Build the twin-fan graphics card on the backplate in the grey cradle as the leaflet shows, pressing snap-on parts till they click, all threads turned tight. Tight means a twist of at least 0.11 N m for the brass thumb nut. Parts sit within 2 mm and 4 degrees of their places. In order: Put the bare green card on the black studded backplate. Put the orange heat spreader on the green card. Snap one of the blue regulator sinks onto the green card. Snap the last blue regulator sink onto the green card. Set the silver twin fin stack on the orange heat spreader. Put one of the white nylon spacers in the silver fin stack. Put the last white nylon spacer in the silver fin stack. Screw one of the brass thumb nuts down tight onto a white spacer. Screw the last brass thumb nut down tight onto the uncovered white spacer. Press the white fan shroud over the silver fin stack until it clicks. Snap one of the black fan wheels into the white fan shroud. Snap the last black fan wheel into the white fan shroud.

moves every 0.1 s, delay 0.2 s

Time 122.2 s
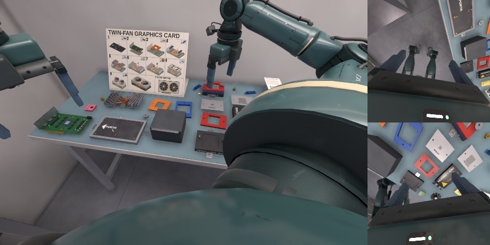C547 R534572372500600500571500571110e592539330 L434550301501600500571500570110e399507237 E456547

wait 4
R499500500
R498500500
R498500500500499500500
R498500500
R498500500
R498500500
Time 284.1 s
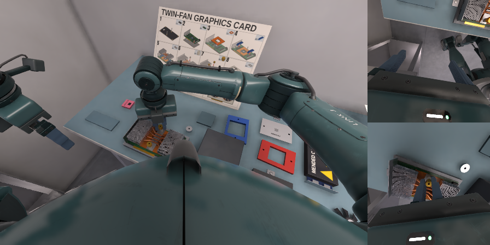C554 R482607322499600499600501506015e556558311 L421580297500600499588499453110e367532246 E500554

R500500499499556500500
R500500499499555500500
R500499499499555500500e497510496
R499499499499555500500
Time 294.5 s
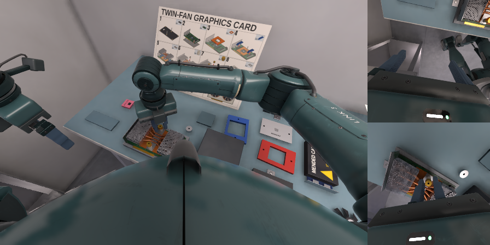C554 R482607322500600499590500543022e555556312 L420579297500600499588499453110e367532246 E500554

R500500500500445500500
R500500500500445500500
R500500500500444500500e502491502
R500500500500444500500
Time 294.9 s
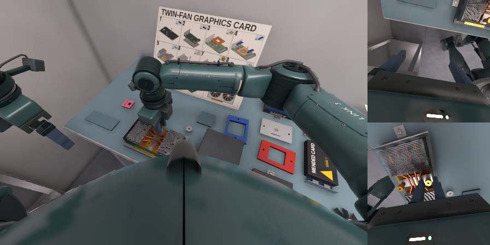C554 R482607322500600499533501594022e556553313 L420579297500600499588499453110e367532246 E500554

R500500500500445500500
R500500500500445500500
R500500500500444500500
R500500500500445500500
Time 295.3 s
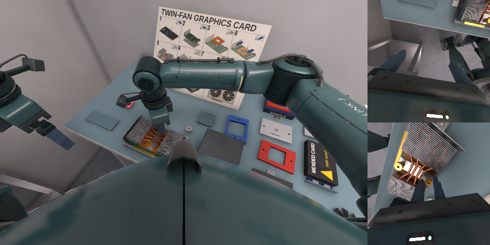C554 R482607322500600499456501590022e556550313 L420579297500600499588499453110e367532246 E500554

R500500500500445500500e500493501
R500500500500445500500
R500500500500444500500
R500500500500444501500
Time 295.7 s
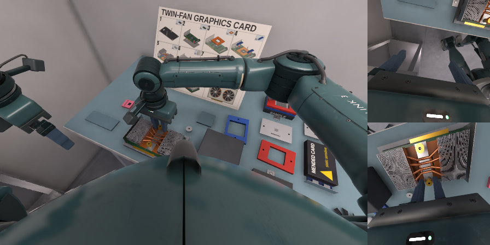C554 R482607322500600499405500533022e556548314 L420580297500600499588499453110e367532246 E500554

R500500500500445501500
R500500500500445500500e501494501
R500500500500445500500
R500500500500445500500
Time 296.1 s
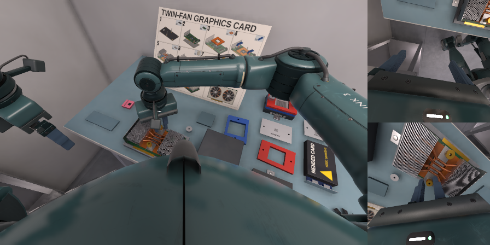C554 R482607322499600499410499456022e556546314 L420580297500600499588499453110e367532246 E500554

R500500500500449500500
R500500500500467500500
R500500500500486500500
hold
